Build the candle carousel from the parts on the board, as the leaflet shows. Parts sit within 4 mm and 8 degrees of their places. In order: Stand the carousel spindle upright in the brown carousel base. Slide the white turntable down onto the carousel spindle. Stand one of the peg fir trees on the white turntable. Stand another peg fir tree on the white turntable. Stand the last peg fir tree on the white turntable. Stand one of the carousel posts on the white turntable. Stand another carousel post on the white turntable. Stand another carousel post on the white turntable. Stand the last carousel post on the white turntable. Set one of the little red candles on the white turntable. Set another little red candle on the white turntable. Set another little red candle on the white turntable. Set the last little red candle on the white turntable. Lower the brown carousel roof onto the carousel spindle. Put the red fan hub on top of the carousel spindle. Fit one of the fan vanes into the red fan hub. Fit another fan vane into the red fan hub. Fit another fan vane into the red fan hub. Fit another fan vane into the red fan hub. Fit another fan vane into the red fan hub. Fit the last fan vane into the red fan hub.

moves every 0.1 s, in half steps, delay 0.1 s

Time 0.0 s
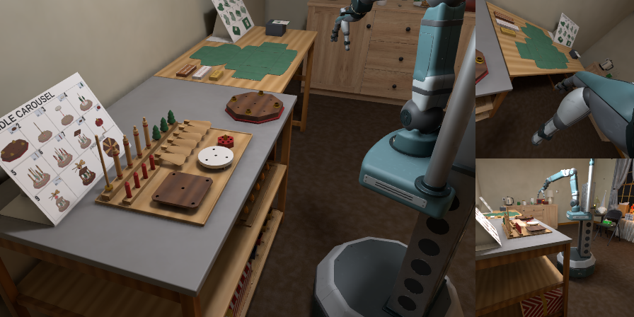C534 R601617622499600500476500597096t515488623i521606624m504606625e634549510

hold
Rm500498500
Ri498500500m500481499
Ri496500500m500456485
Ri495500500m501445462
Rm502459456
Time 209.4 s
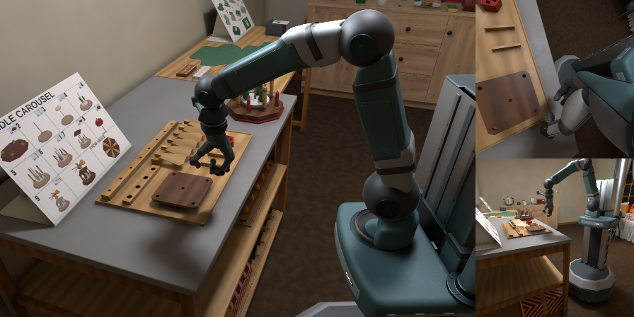C534 R478652455445583488582556511019t517519606i518563608m506543574e557553421

R494532530500556486500i500495500
R494544525500550486500i500495500
R497548518500534490500i500495500
R499542509501516496500i501495500
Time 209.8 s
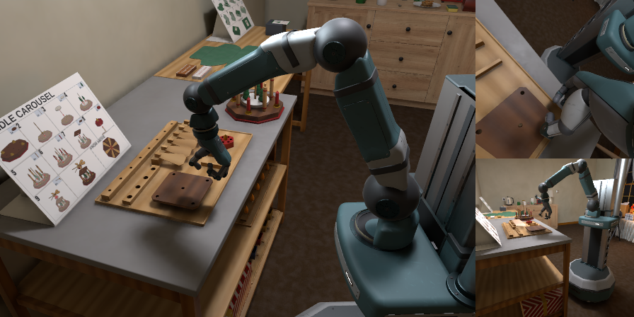C534 R477660462454589508586546477016t517519606i518557608m506543574e548558426

R500526503501506498500
Rt500506499i501495497m500500499
Rt500504500i500497499m500501500
Rt500504500m500500501
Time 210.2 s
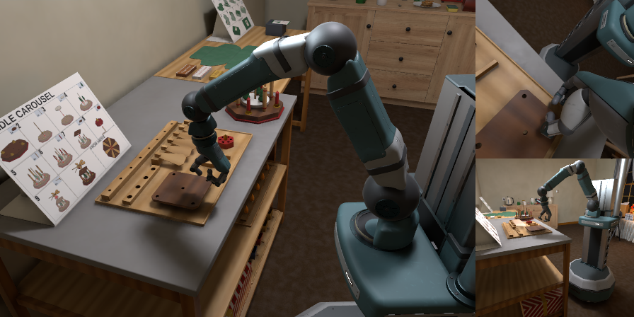C534 R477665463456589510585545474011t517522606i519551607m506543574e544560428

Rt501504500i500500501m500500501
Rt501505500
Rt501505500
Rt500505500
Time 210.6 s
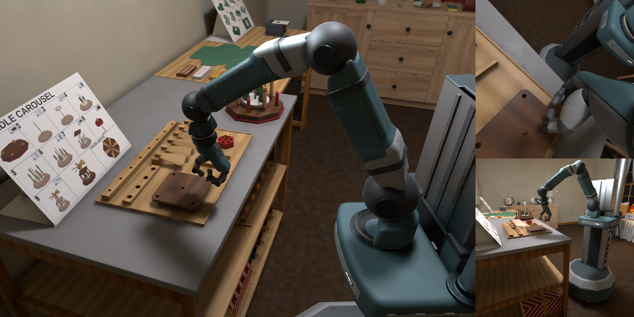C534 R477665463456589510585545474005t517527606i519551608m506543574e544560428

Rt500505500
Rt500505500
Rt500505500
Rt500505500
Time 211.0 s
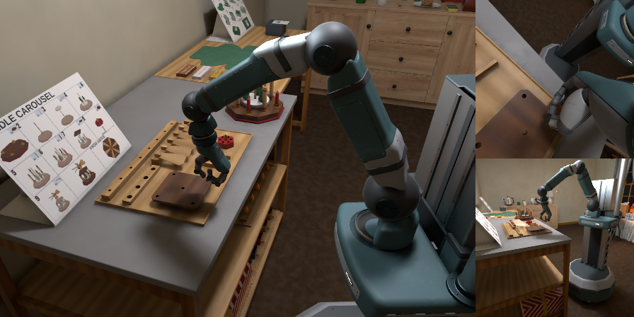C534 R477665463456589510585545474000t518533606i519551608m506543574e544560428

Rt500505500
Rt500505500
Rt500505500
Rt500505500
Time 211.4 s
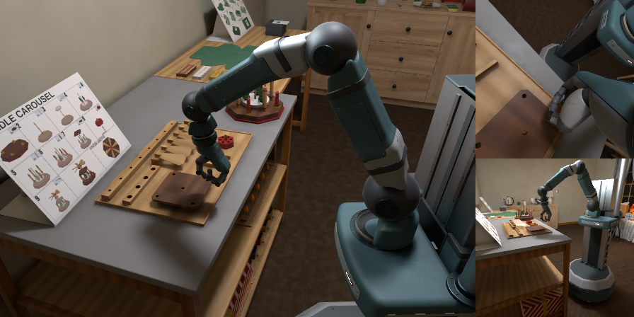C534 R477665463456589510585545474000t518539607i519551608m506543574e544560428

Rt501504497i501495497m500500498
Rt500501498i500497498m500500497
Rt500501498i500495499m500496499
Ri501493501m499498506
Rm499504511
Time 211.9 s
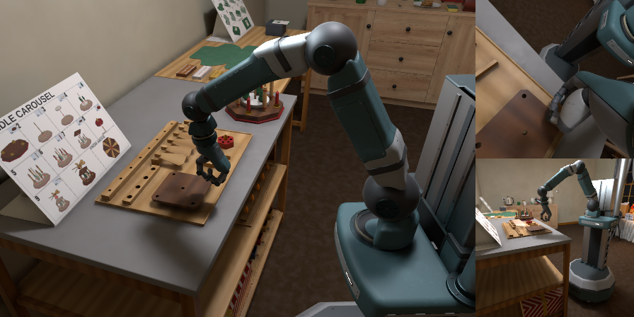C534 R477665463456589510585545474000t517539606i519551608m506542572e544560428

Ri501496502m499504512
Ri500498503m500506512
Ri500499503m500503509
Ri500501504m500503508
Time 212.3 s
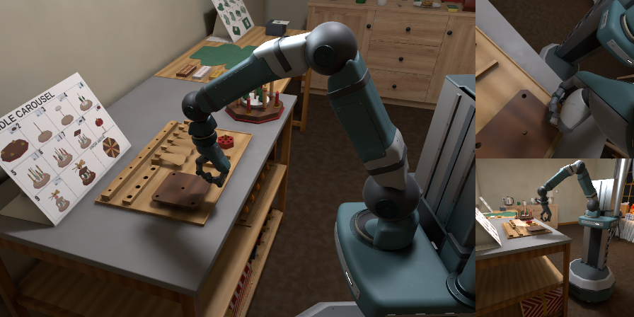C534 R477665463456589510585545474000t517538607i521548612m505545586e544560428

Rt501504498i500502504m500501507
Ri500502504m500500506
Ri500503504m500500506
Ri500504504m500501506
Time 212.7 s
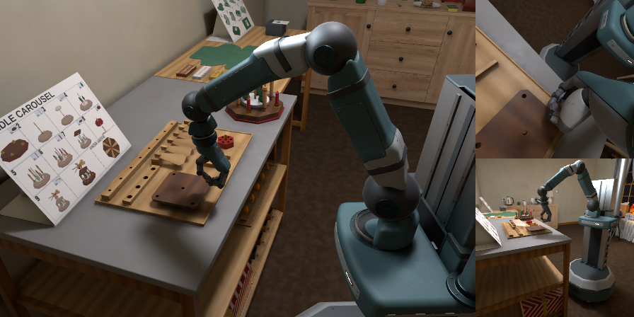C534 R477665463456589510585545474000t518541606i521551618m505548596e544560428

Ri500505504m500501506
Ri500505504m500501506
Ri500499502m500496503
Ri500504502m500502506
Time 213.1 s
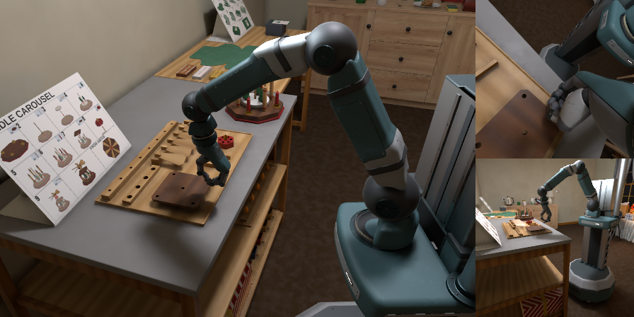C534 R477665463456589510585545474000t518542605i521557623m505549604e544560428

Rm500504507
Rm500505507
Rm499504506
Rm499503506
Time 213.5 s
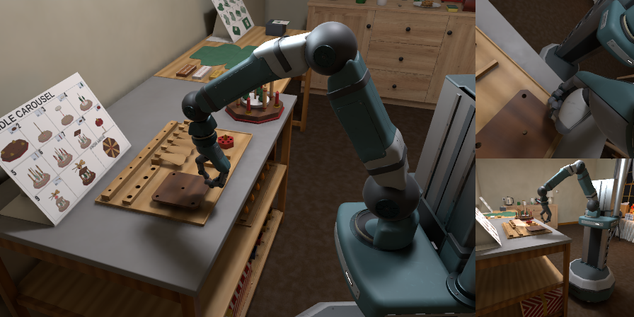C534 R477665463456589510585545474000t518542605i521560625m505551612e544560428

Rm500504506
Rm500504505
Rm500504505
Rm500504505
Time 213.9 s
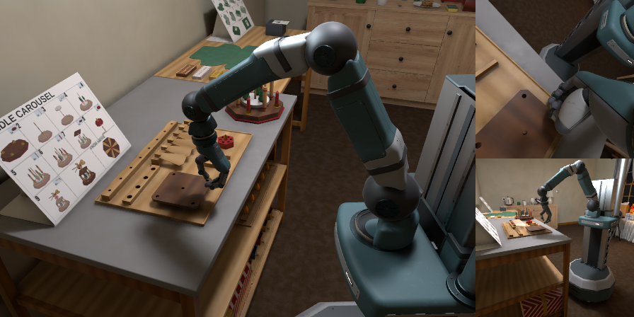C534 R477665463456589510585545474001t518542605i521561625m505556620e544560428

Rm500504504
hold
hold
R497522500
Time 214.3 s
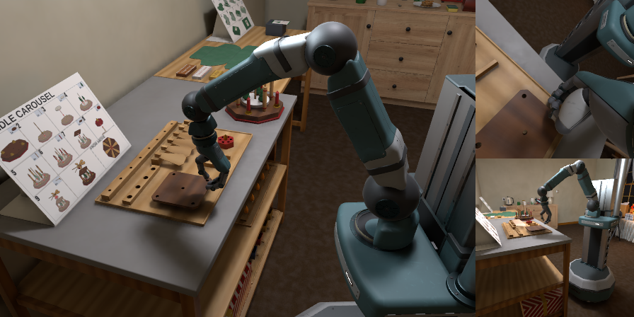C534 R477665463456589510585545474004t518542605i521561625m504561625e544560428

R494544501
R493550503
R493542503
R488526504500500503500
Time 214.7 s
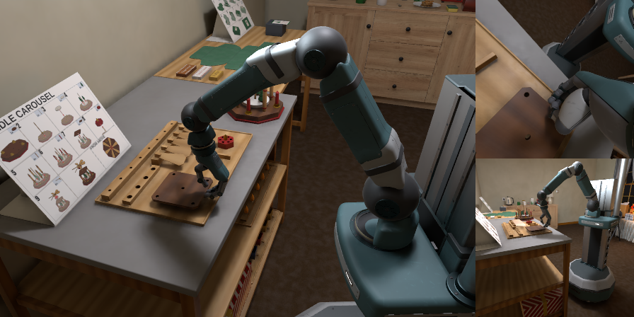C534 R476673463456589510585545474004t518542605i521561625m504561625e540562430

R482512505
R482504505503498507500
R484500506506498512500
R485498504507500515500i501500500
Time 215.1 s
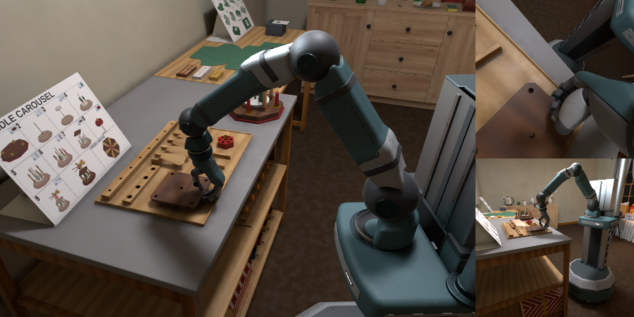C534 R472676464452587511584549475004t518542605i521561625m504561625e537565431

R488498504507500515500
R489498502507500515500
R492498501507500515500i500499500
R493498503507500515500
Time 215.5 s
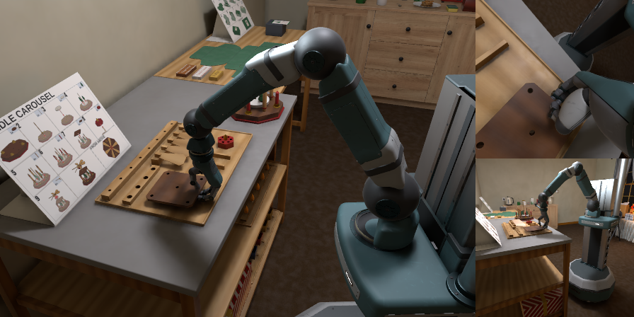C534 R469675465443581516578559478004t518542605i522561625m504561625e539563430

R493496503507498515500i499498500
R493496503507498515500m499499500
R494498501507500515500i499499500
R494498501507500515500i500501500
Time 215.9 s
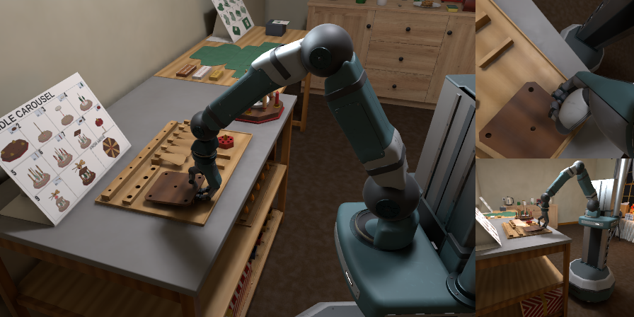C534 R467674465435573519571568482003t518542605i521560626m504561625e542561428

R492498501507500515500m501500500
R492498501507500515500
R491496503507500515500
R491496503507500515500
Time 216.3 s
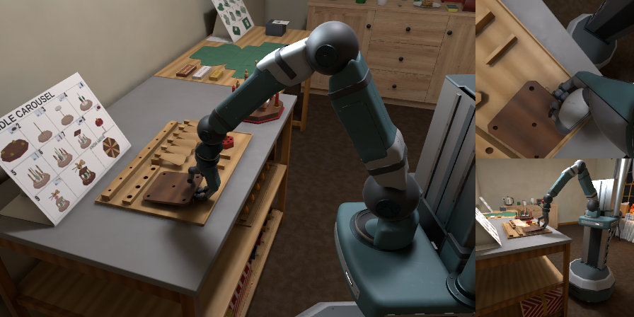C534 R466674466427564523563576486004t518542605i521561626m504560625e544559427

R492496501505500513500
R492496501506500512500
R492498501505500511500
hold
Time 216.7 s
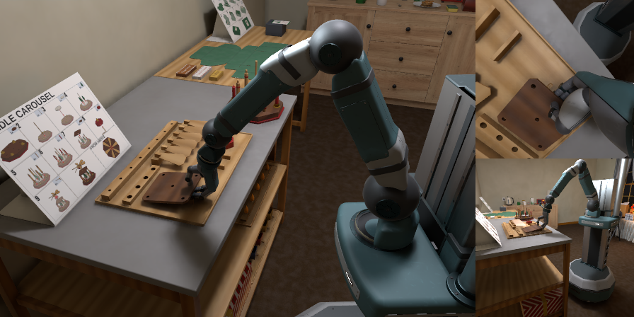C534 R463673467421556525555583489004t518542605i521561626m505560625e546559426

hold
hold
R499500502m500483490
Rm500482490
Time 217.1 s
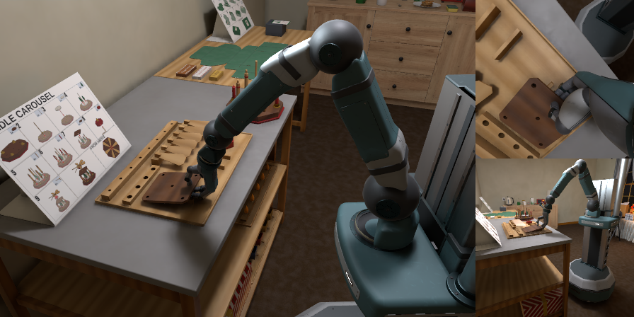C534 R463672467420554526554584490004t518542605i521561626m505560625e546559426

Rm501483489
Rm502484488
Ri500498499m502485489
Ri500496499
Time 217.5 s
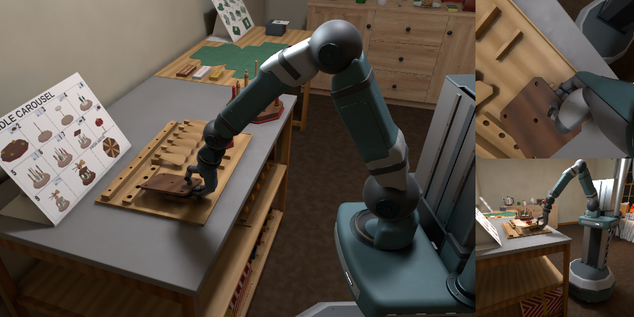C534 R463672467420554526554584490000t520542605i521562626m504552621e546559426

Ri501495498
Ri500494498
hold
hold
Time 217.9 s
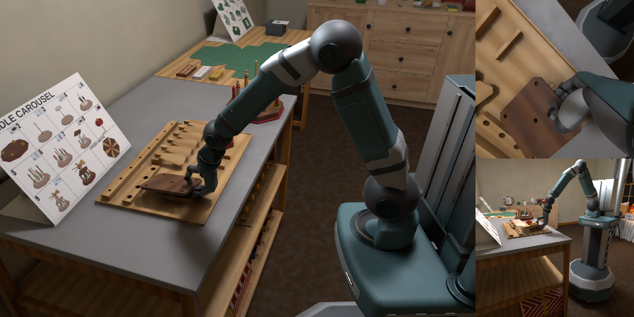C534 R463672467420554526554584490000t520542605i521560625m505552621e546559426

hold
hold
R500500497
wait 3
R501494498504496505500
R501488498508494510500
R501482498509492511500
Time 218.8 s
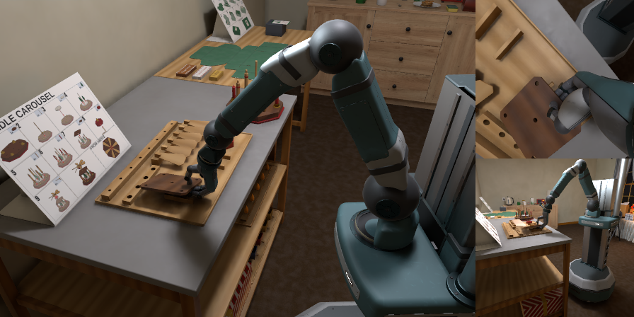C534 R463672467419553526553585491000t520541605i521560625m505551621e546558426

R500482500511490512500
R500482500512490514500
R500478500514488515500
R499478502516484511500
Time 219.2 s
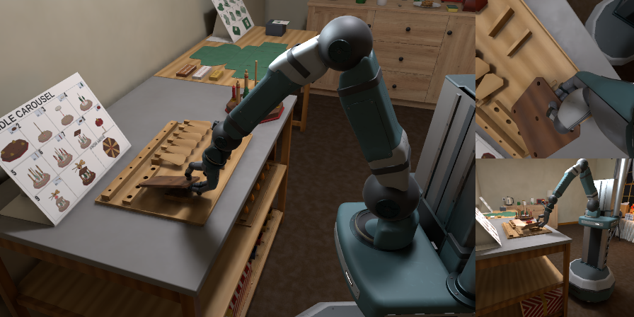C534 R463668467413543524545589501000t521541606i521560625m505550620e550556425

R498478503519480508500
R498478503520480507500
R498478503521480508500
R497478505521480508500
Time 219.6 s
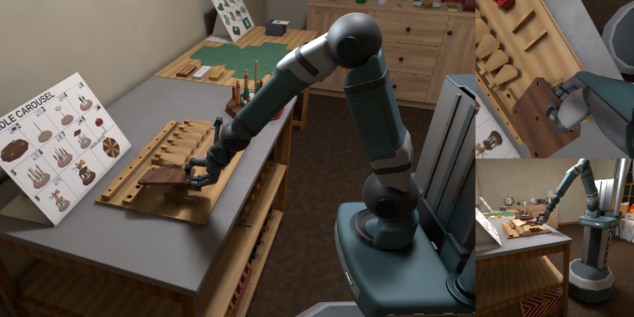C534 R462663467407534516537591519000t521541606i521560625m505550620e554555423

R497480505521482505500
R498482503517484504500
R497486500512488504500
R498492499508494503500
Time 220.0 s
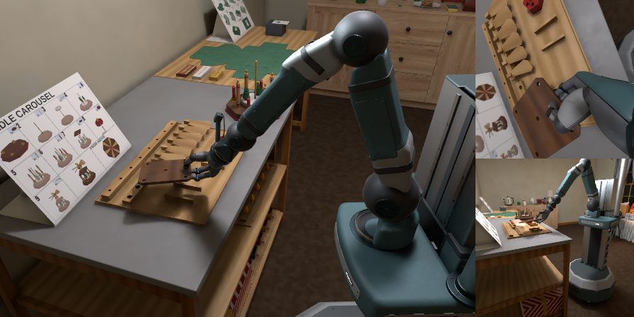C534 R461658467404529508529588537000t521541606i521560625m505550620e556554423

R500498500
hold
hold
R504478508500502500500
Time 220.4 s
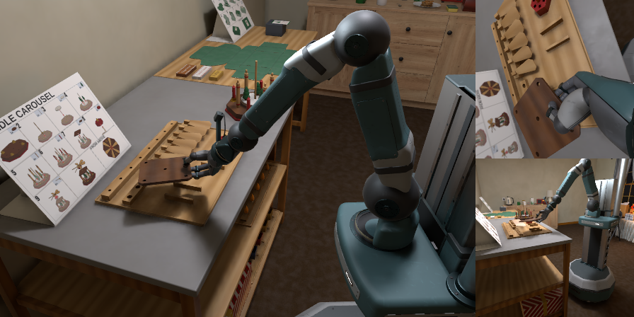C534 R461657467404527506527587541000t521540606i521560625m505550620e556554423

R509458518500504500500
R521454536500508500500
R530458558502512501500
R537464572502516501500
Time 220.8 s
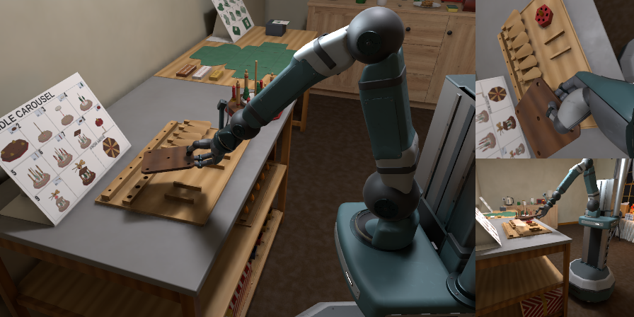C534 R464649473404527511529587540000t522540606i521560625m505550620e561552421

R542472583502518501500
R546478588504518501500
R548480592504520501500
R549480595503520500500
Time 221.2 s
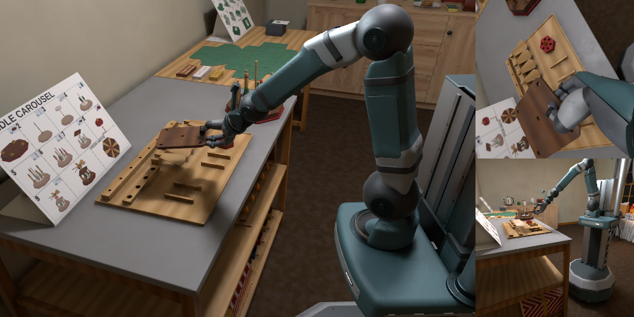C534 R473644491407527524534586538000t522540606i521560625m505550620e566551422

R550482596503520500500
R551482594503520500500
R551482594503518500500
R549480595504518501500
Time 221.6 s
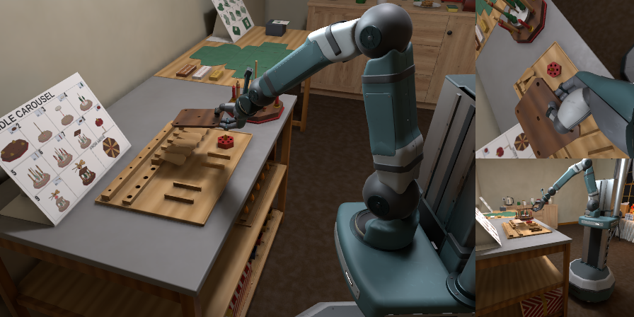C534 R483639512411526537540585534000t522540606i521560625m505550620e567552426

R549482595504518501500
R551480594503518500500
R551480594503516500500
R551480594504516501500
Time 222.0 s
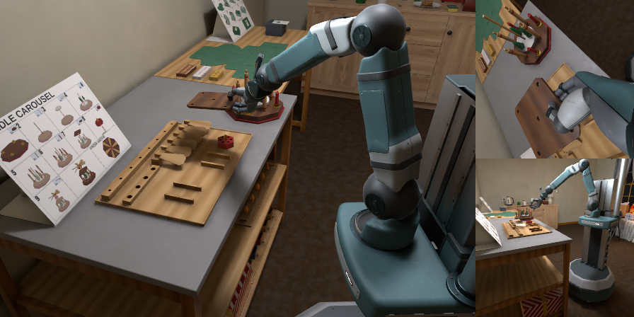C534 R494635532417526549544584531000t522540606i521560625m505550620e566553432

R550482593503516500500
R550482593503514500500
R550482593503514500500
R550480593504512501500
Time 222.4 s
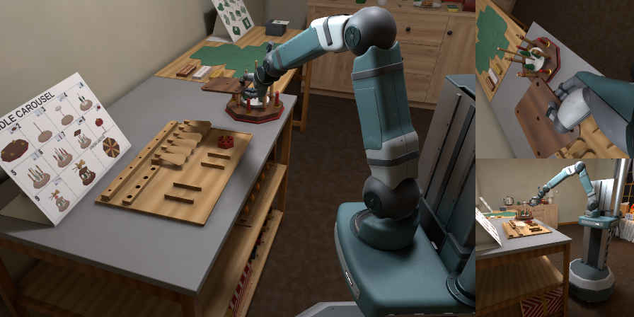C534 R504631553423525558548583528000t522540606i521560625m505550620e566556440

R551480591506512499500
R551480591504512498500
R550480593503512500500
R550480593503512500500
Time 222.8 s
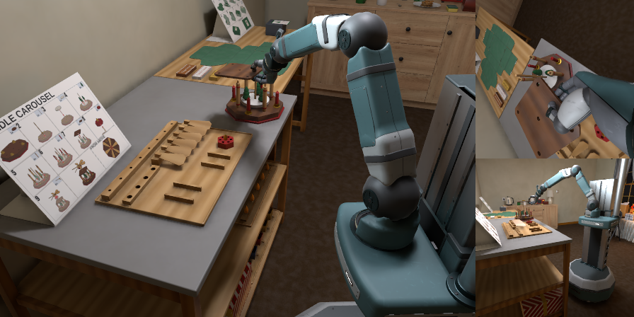C534 R514627573428525565551582525000t522540606i521560625m505550620e566561451

R551482591503510500500
R549486588504508498500
R543490581504508498500
R533502562503506500500
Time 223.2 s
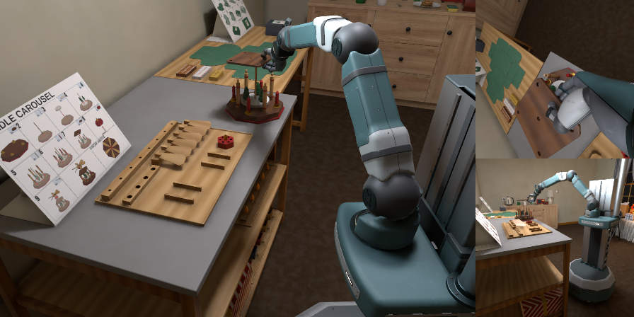C534 R523624591433525570554581523000t522540606i521560625m505550620e566569463

R521512539502504501500
R512510518
hold
R503498500502500501500
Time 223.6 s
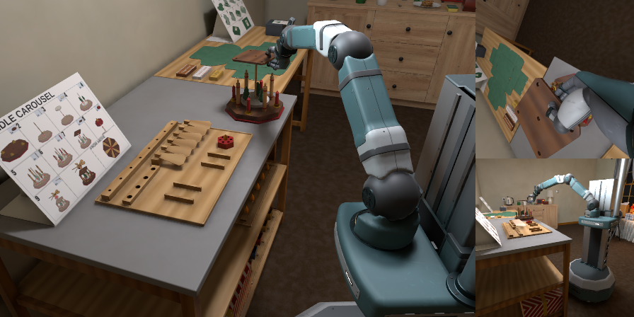C534 R528625601435524572555581522000t522540606i521560625m505550620e567576470

hold
R500500500
R498504499503502502500
R500510497505502503500
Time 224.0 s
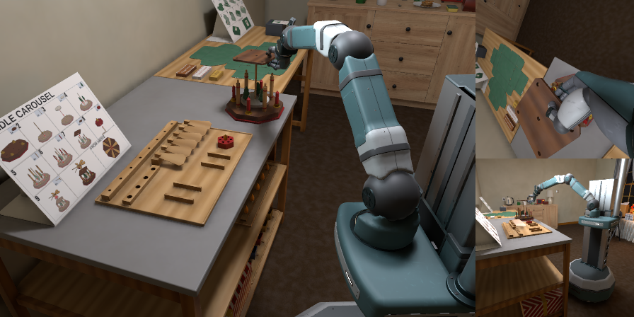C534 R528625601435524573555581523000t522540606i521560625m505550620e567576470

R500512497505502506500
R500510500504502505500
R500510500503502502500
R500510500
